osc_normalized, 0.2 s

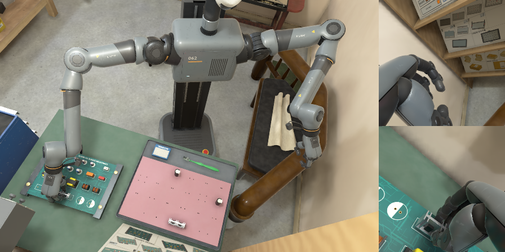R 543 -635 54, 3 0 -100, 94 -35 3, 10, tips 16 31 123, 24 58 125, 6 58 124, -14 42 56. L 511 378 183, 1 0 -100, -97 -26 -1, 11, tips 17 -28 107, 26 -65 109, 6 -44 75, -13 -40 66. Base. Camera 863 -225 1164, -48 13 -87, 11 99 8

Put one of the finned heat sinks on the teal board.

[0.007, -0.004, -0.009, -0.008, -0.013, 0.000, 1.00, 0.000, 0.000, 0.000, 0.000, 0.000, 0.000, 0.000, 0.000, 0.000, 0.000, 0.000, 0.000, 0.000, 0.000, 0.000, 0.000, 0.000, 0.000, 0.78, 0.000, 0.000, 0.000, 0.000, 0.000, 0.000, 0.000, 0.000, 0.000, 0.000, 0.000, 0.000, 0.000, 0.000, 0.000]
